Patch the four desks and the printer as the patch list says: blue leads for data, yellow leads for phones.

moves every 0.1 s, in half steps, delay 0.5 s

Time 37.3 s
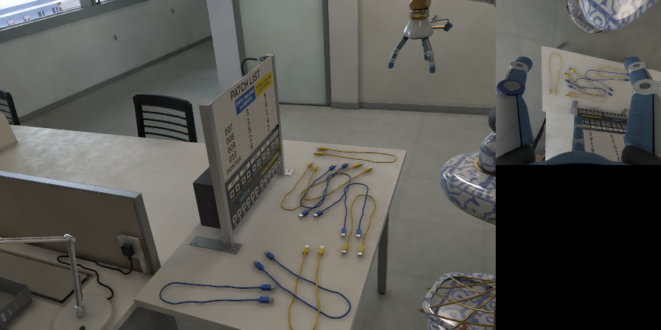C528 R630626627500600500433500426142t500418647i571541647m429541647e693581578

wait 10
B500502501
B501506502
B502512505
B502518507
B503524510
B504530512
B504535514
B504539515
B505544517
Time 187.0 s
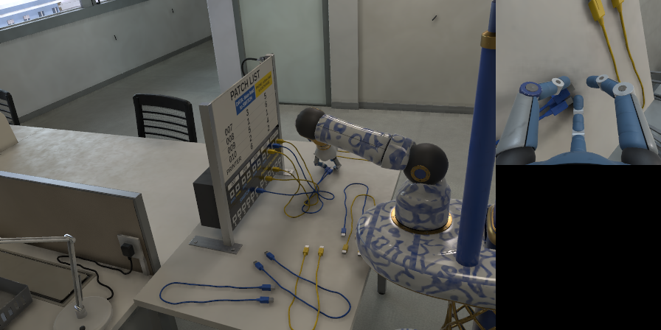C528 R561733660522585548596474502031t500477646i520511647m480512647e533641560

Rt500497502m498499501
Rt500503501i495497500m503496500
R504510499t500509501i490495500m508494500
Ri492496500
Rt500504499i493496497m506496498
R502508501t500507496i488493493m511492494
Rt500510494i485491490m515490490
R502508499i489493493m514490491
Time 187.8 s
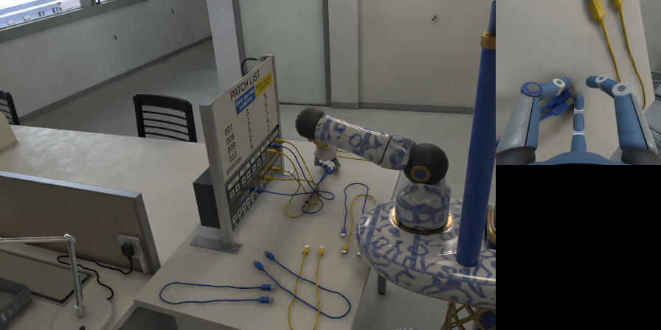C528 R560733660522585548597474501026t500480646i518510647m482511646e533641560

Rm511489492
R502504501i498499499m510488492
R501500504m510487492
R498498512
R496494526t500507497i500500501m507488494
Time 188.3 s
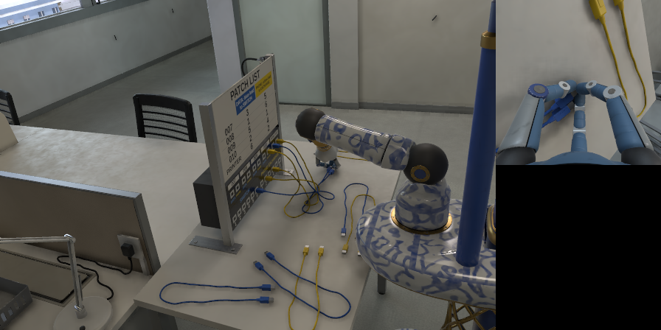C528 R561734660522585548597474501002t500488644i502501640m491509645e533642560

R495494538t500505498i502502502m504489496
R492496548
R493502544i501501501m504489496
R496506534t500505498i502501501m503491497
R496506520t500504498i503502502m501493498
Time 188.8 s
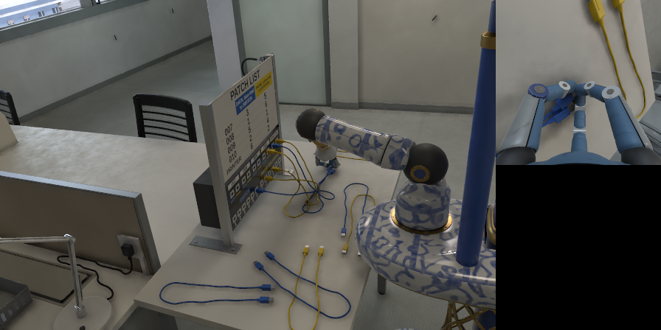C528 R561734662522585548596474501002t500488644i502501640m491509645e533643561

hold
Rt500504498i501500500m504491496
Rt500505498i498499499m506490495
Rt500506497i496498497m508488494
Rt500503499i498499499m504494497
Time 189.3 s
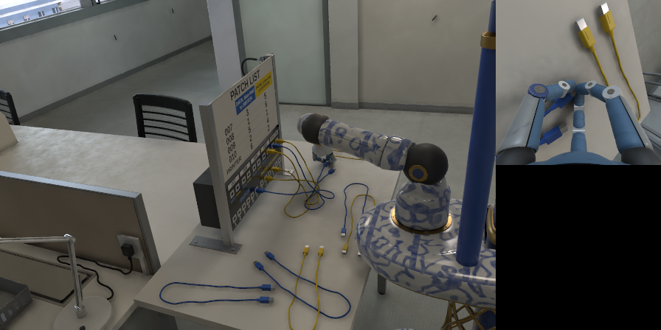C528 R559734673523585548596474501004t500487645i504502641m489508646e537650567

Rt500499500i501501501m499500500
Ri503502502m499501500
Rt500498500i504502501m498500500
Rt500497500i504502501m497500500
Rt500496500i504502500m497501500
Rt500491502i509505502m492502501
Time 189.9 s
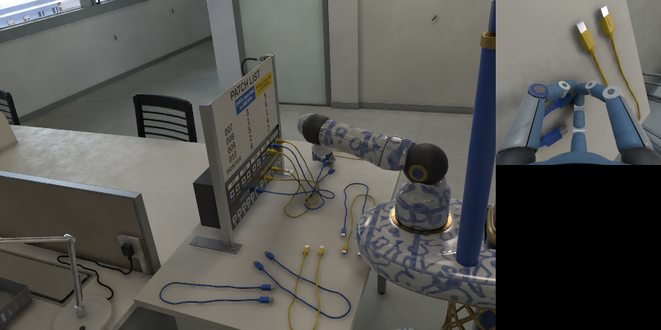C528 R559734673522585548596474502004t500488645i503502641m489508646e538650568

Rt500489503i510505503m491502501
Rt500488503i509505503m490502501
R500504500t500488503i506503502m491502502
Rt500488503i503502501m492502502
Ri502501501
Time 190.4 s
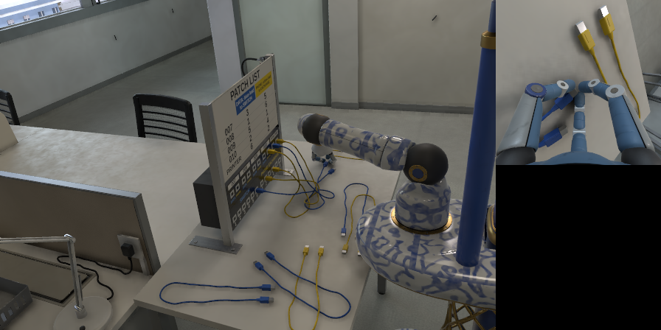C528 R559734673522585548596474502011t500486644i508505643m487510645e538650568

Rt500496502i499500500m498500501
Rt500503500i493496497m505496498
Rt500508498i487493494m512493495
R501504498i490494495m510494496
R500494494t500500501i499500500m502499500
R495480490t500493503i510506504m492504504
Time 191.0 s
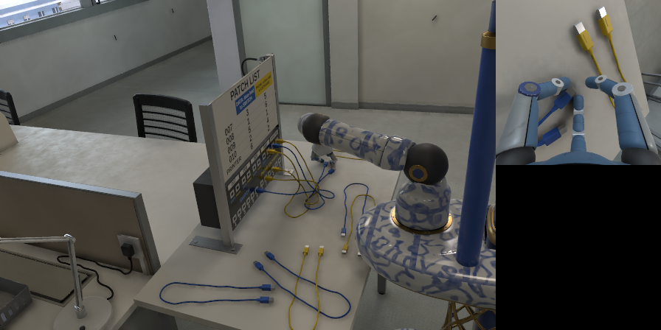C528 R559733673522585548597474501029t500478645i519511646m480512645e538650568

R490468484t500491503i513508505m490505504
R492470485
R496484493m495503501
Rt500499500
Ri501500500
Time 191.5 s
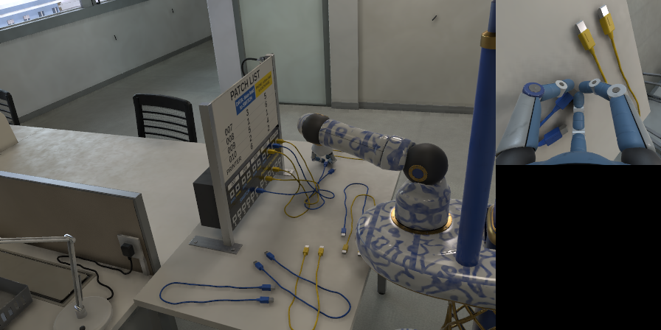C528 R559733673522585548597474502011t500484644i509505642m489507642e538649568

hold
R502500501
R508500502501500498500
R518500503502498494500
R530498505501498490500e507494506
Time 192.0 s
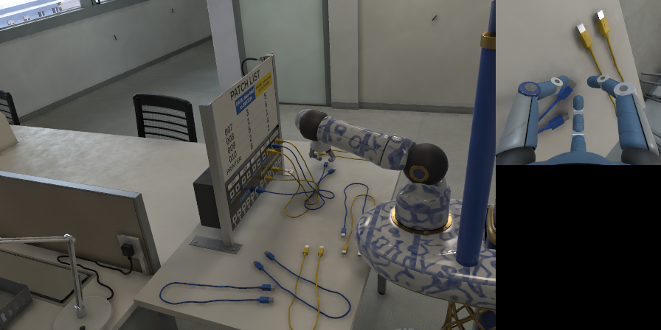C528 R557728670522585548596474502034t500475647i521513646m478512646e536645565

R541498508502498486500e511492512
R548498512505496483500e516488517
R552498516506492481500e520482516
R551496517506488481500e523480520
R550496521504484478500e527480521
R541494525506478479500e529478521
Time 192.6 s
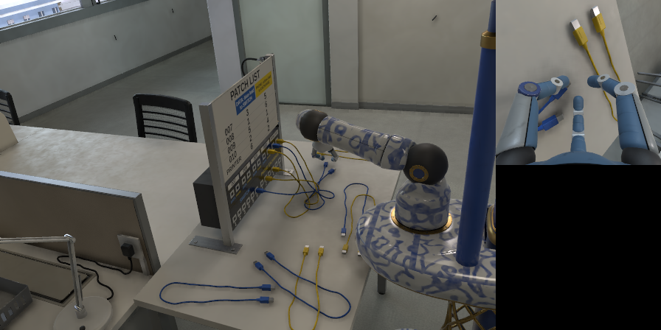C528 R561728671525584549595470502034t500475647i521512646m478513646e536645565

R525494526508470481500e529478521
R508496528507464485500e534474521
R489496530505458489500e539470522
R467496528506450493500
R442498518506444500500e546464520
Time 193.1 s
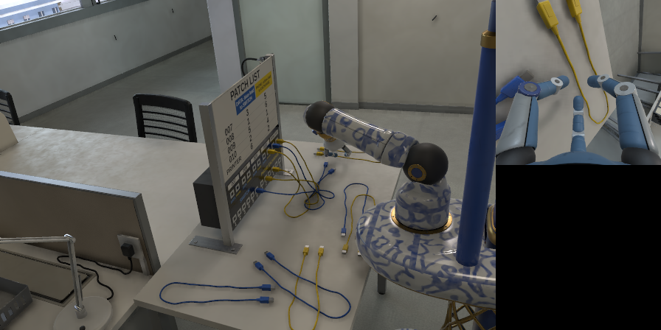C528 R574727676535576555588453509034t500475647i522512646m478513646e542640571

R420498507505440506500e547464516
R400494493500434513500e548464514
R384490476499430516500e552462514
R380480460498430520500e555462512
R389462452497430522500e557464513
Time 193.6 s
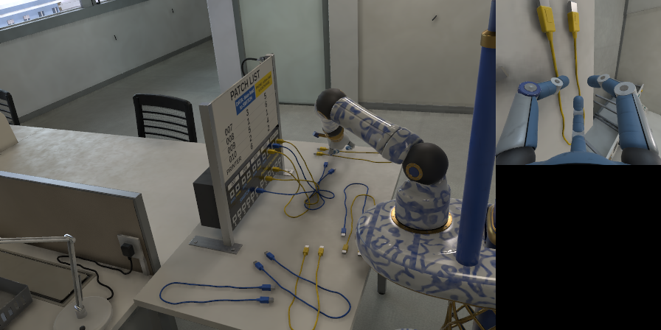C528 R574726684521569570573442535034t500475647i522512646m478513646e552633576

R408444453499430523500
R441430461501432523500
R474422469502438520500e573482516
R503422470500444515500e573484514
R525430466498448508500e566486509
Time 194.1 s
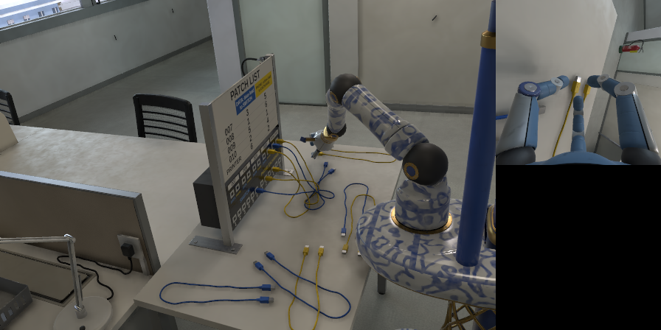C528 R545724679470567568547448571034t500475647i522512646m478513646e563624579

R541442462497454503500e558488507
R549454462494460500500e553492505
R553464464493466496500e545494503
R552472467493472494500e537494501
R548478473493478494500e530498503
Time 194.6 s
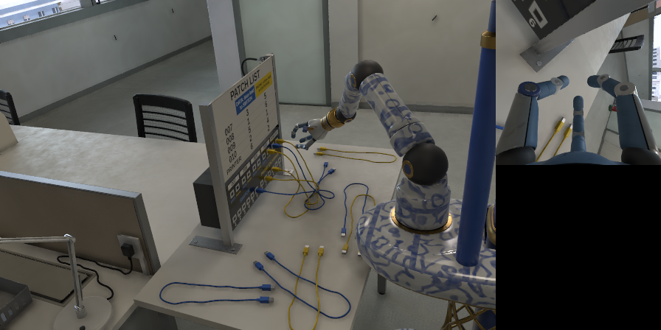C528 R530705667427557537508452588034t500475647i522512646m478513646e580616582

R537484480493484496500e522500503
R527492487495490496500e514502502
R514496494499494498500e508502500
hold
hold
